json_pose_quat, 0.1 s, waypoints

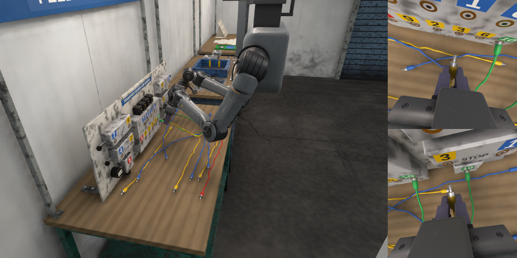R 514 -245 192, 44 0 -90, 0 -100 0, 14. L 503 -20 161, 37 1 -93, 1 -100 0, 14. Base. Camera 37 1250 871, 20 -85 -49, -97 -22 -2
{"right": {"position": [0.514, -0.245, 0.192], "rotation": [0.001, -0.974, -0.001, -0.226], "gripper": 0.014}, "left": {"position": [0.503, -0.020, 0.161], "rotation": [0.003, -0.982, -0.002, -0.190], "gripper": 0.014}, "base": [0.000, 0.000, 0.000]}

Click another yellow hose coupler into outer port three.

{"right": {"position": [0.538, -0.248, 0.183], "rotation": [0.000, -0.981, -0.002, -0.195], "gripper": 0.000}, "left": {"position": [0.537, -0.024, 0.117], "rotation": [0.001, -0.982, -0.006, -0.191], "gripper": 0.000}}
